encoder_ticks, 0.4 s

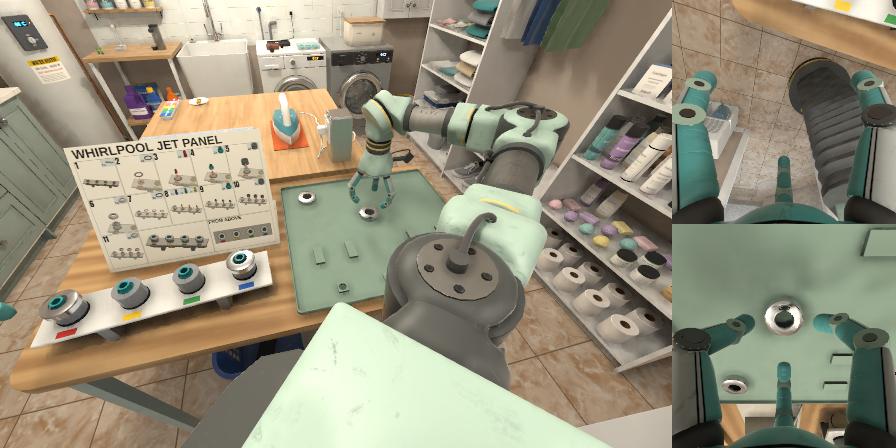R joints 86 101 -92 98 -121 101 42, 278 -630 78, 0 0 -100, -24 97 0, 71, tips 0 -43 146, 38 21 146, -37 22 146. L joints 110 25 -91 95 -111 118 -58, 483 88 261, 0 0 -100, 0 -100 0, 142, tips 0 82 147, 71 -41 147, -71 -41 147. Torso joints 380. Base. Head -59 45. Camera 66 -73 557, 36 -61 -71, -86 -51 0
3023,3198,1005,3160,668,3194,2523,71,0,-43,146,38,21,146,-37,22,146,3299,2329,1016,3130,785,3391,1383,142,0,82,147,71,-41,147,-71,-41,147,380,0,0,2048,1374,2560

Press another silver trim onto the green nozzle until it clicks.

3001,3181,922,3144,718,3057,2583,65,0,-39,146,34,19,146,-34,20,146,3299,2329,1016,3130,785,3391,1383,142,0,82,147,71,-41,147,-71,-41,147,380,0,0,2048,1374,2560
